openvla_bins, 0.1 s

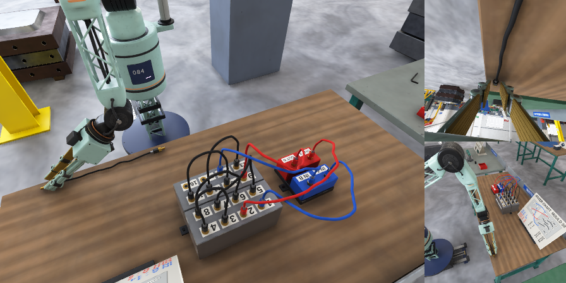R -538 130 841, -73 65 21, 40 66 -63, 30. Base. Camera 721, -3 -68 -73

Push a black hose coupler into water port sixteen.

128 128 128 128 128 128 0 128 128 128
